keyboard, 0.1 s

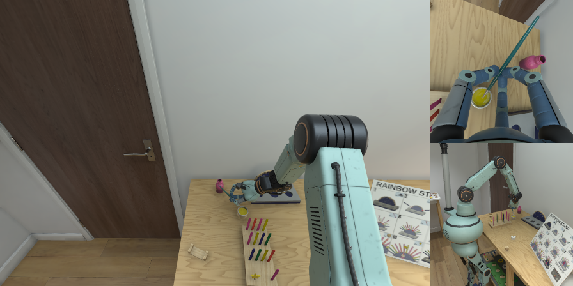R 84 671 516, -66 71 24, 33 -1 94, 4, tips 0 -12 147, 7 6 145, -6 6 145. Base. Head -15 35. Camera 787, 0 57 82, 100 0 0

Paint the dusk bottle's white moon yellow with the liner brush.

> d2 f8 x4
